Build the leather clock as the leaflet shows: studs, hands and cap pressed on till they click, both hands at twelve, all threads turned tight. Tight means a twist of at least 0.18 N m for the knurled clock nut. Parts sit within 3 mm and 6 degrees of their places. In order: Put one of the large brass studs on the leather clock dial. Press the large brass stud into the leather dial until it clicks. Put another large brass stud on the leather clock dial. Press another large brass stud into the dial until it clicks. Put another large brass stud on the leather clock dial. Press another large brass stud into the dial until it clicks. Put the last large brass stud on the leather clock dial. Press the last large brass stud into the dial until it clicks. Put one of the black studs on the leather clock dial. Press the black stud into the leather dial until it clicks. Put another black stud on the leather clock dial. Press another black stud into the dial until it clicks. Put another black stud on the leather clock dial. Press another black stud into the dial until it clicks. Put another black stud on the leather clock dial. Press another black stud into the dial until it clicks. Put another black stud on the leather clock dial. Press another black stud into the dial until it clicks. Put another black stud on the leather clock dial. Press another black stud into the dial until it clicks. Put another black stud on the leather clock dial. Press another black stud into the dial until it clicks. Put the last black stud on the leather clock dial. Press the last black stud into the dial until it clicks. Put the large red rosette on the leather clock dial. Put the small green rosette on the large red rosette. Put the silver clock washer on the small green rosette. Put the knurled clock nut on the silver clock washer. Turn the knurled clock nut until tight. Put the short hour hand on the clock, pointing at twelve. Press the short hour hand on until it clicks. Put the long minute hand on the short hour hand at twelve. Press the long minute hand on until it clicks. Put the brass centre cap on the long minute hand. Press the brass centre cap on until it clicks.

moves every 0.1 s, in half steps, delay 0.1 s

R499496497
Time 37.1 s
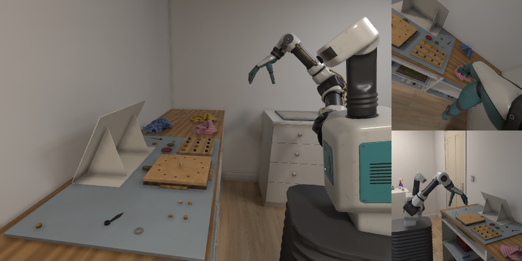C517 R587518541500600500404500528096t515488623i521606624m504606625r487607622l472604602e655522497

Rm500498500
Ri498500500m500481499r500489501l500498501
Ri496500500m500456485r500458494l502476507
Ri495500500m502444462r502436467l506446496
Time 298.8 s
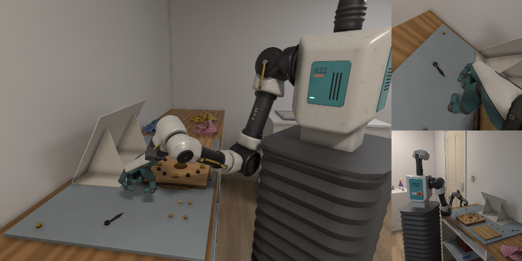C517 R456591390500600500403500525018t517523606i517569607m507543574r490540566l479539560e541578422

R443522459501550503500t500503500i500498500m499500500r500500499l500501500
R445520460501550503500t500503499i500495499m500500499r500500499l500501500
R450520463502548501500t501509498i502490497m500500497r500500498l501500498
R458516469502542501500t501499501i500502501m500500501r500500501l501500501
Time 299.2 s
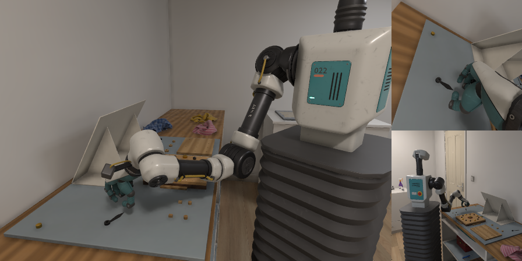C517 R444596382499600501417499556012t517527606i517566607m506543574r490540565l478539559e532571407

R468514476500532500500
R480514484499520502500m500500502
R490516490499512502500
R498514496t499499500
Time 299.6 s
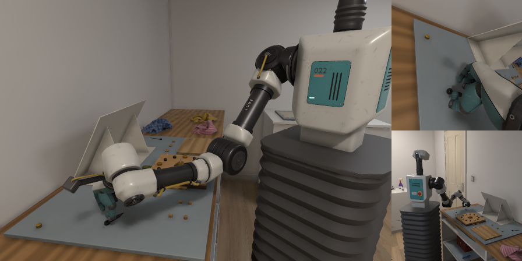C517 R436600377499600501432499574013t518527606i518567608m506543574r490540566l479539560e523563398

R501510498500502500500
hold
hold
hold
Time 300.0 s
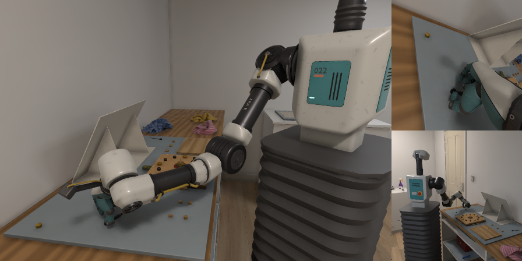C517 R436603376499600501434499575014t517526606i518568608m506543574r490540566l479539560e522562397

R509506497
R513518495t501505500i500495500
R512522496
R506516499i500495500
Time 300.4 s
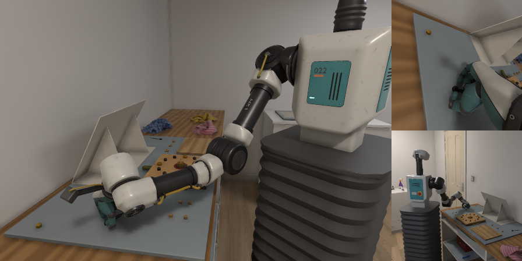C517 R437606376500600501434499575011t517528606i517566608m506543574r490540566l479539560e523563397

R503508499t500502500i501495500
Ri501495500
Rt500502500i501495500
Rt500503500i500495500
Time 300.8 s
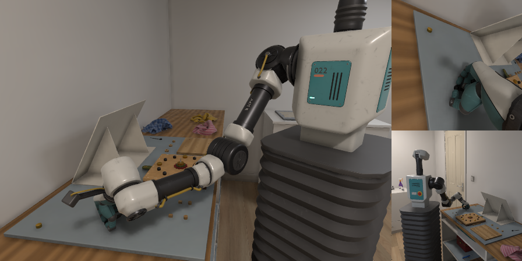C517 R437607375499600501434498575005t518531606i518560608m506543574r490540566l479539560e524563397

Ri500498500
Rt500501499i500498499r500500499l500500499
Rt501502498i501497498m500500497r500500497l500500497
hold
Rt501503499i501496499m500500497r500500497
Rt500503499m500500497r500500497l500500498
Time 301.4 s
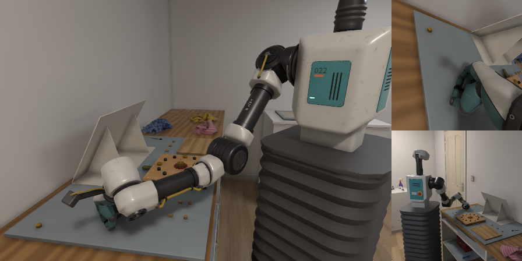C517 R437607375499600501434498575003t518533606i519559607m506543572r490540564l479539558e524563397

Rm500500497l501500498
Rm500500497r500500497l501501498
Rm500500497r500500497l500501498
hold
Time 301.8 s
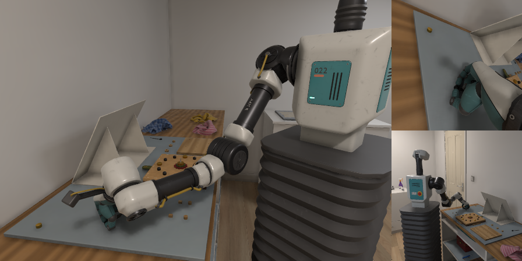C517 R437607375499600501434498575003t518533606i519559608m506543568r490540561l479540555e524563397

R503498499m500501498r500501498l500500498
R503494499
R503490499
R503476499500498500500m500501499r499501499l500501499
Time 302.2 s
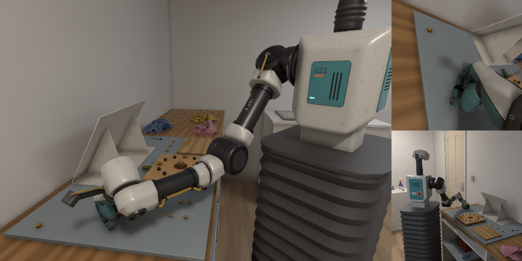C517 R437607375499600501434499575003t518533606i519559608m506544566r490541558l479540553e524563397

R503458499500492500500t500502499l500501500
R503452499500482500500t500501499i500497499m500500501r500501501l500500501
R506458499500468500500m500499502r500500502
R505470496500456500500l501499502
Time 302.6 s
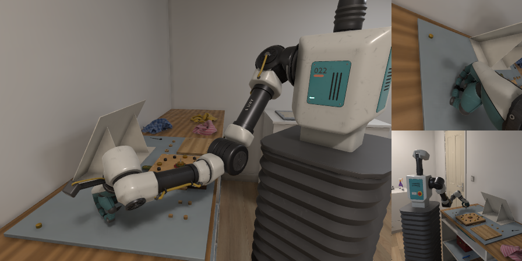C517 R437600375499600501428499570003t518533607i519559608m506545565r490542558l478541553e524563398

R506472495500446500500i500497498m500500502
R504472493500442500500
R504470493499442502500
R504470493499442502500
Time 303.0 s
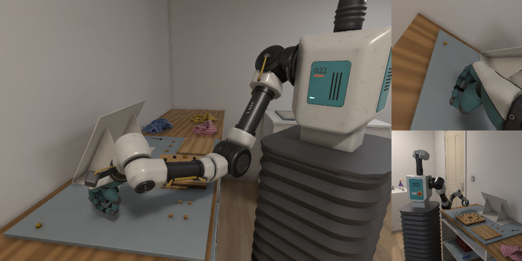C517 R438595374499600501408499540003t518533607i518559608m506544568r490541560l479540555e528568403

R506470495500442500500
R507472493500442500500
R506470492500444500500
R506476492500442500500
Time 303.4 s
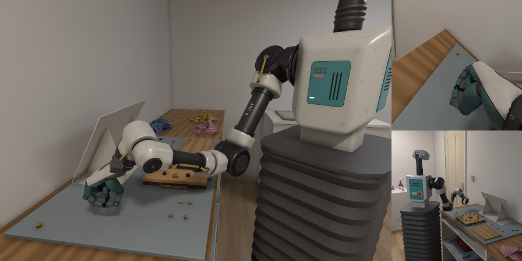C517 R439590373499600500400499502003t518533607i518559608m506544568r490541560l479540555e529570409

R504480493500442500500
R506488495500442500500
R506492495497444501500
R506496495497444501500
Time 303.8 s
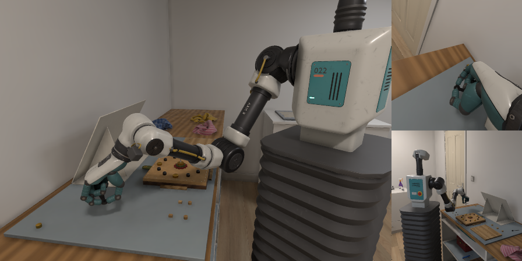C517 R439587371499600500407499463003t518533607i518559608m506544568r490541560l479540555e526571417

R504496493500442500500
R504496493500442500500t499502499
R504496493498442499500i501496498
R504496493498444499500m500500499l500501499
